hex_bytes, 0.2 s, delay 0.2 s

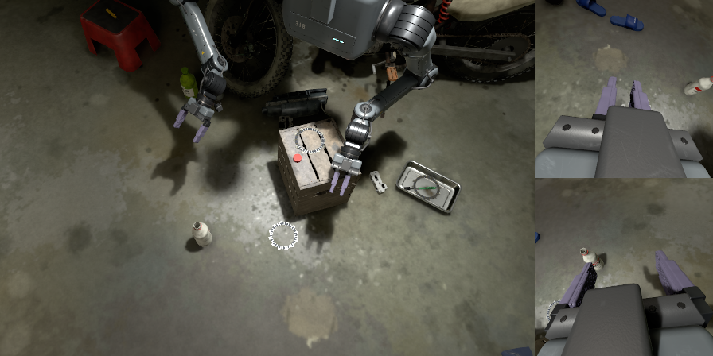R -306 1174 778, -53 58 -62, -76 0 65, 94. L 241 1174 535, -29 58 -76, -93 0 35, 25. Base. Camera 1613, 0 90 45, 100 0 0

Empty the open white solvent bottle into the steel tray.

800800800800800800000800800800800800800BCFABF6C4736
